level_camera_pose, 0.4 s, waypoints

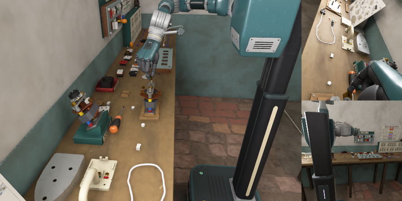R -2 382 842, 1 100 -1, -52 0 -85, 3, tips 16 34 123, 16 60 125, 7 45 62, -10 43 56, -22 41 51. Base. Camera 1375, 0 51 86, 100 0 0
R500596461501600499448500415003t500500500i500500500m500500500r500500500l500500500 B500500500

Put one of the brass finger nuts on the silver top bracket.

R499600461501600499448500415000t500510497i501490497l501500501
